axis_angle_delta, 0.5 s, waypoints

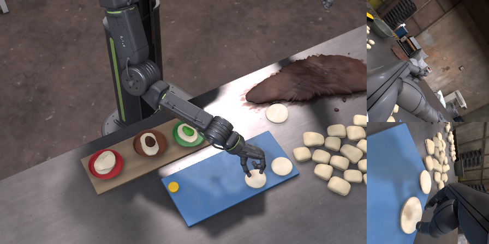R 642 -233 50, 45 -28 -85, 53 85 0, 15, tips 13 21 104, 13 59 105, 5 37 62, -8 33 56, -18 33 50. L 515 166 424, 25 -96 10, -96 -24 10, 81, tips 13 10 103, 18 -89 104, 3 -89 105, -11 -90 102, -24 -88 86. Camera 1119 -1091 1693, -38 43 -82, 75 66 -1

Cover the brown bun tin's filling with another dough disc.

right position: 0.3 -0.1 -1.8; gripper: 1.5; thumb: 0.0 0.0 0.0; index: 0.0 0.0 0.0; ring: 0.0 0.0 0.0; little: 0.0 0.0 0.0
left position: 0.0 0.0 0.0; rotation: -0.11 -0.99 -0.03 0.1
